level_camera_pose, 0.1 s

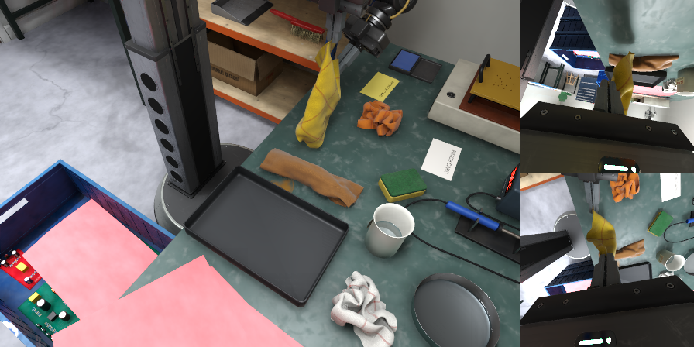R 147 405 661, 8 99 12, 82 0 -57, 2. L 193 558 761, -61 66 -44, 59 1 -81, 2. Base. Camera 741, 0 79 61, 100 0 0
R537601415508599512582500443002 L548639440439566456559501419002 B500500500

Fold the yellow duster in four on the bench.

R535602415509599513582500443000 L549636443445572458562501421002
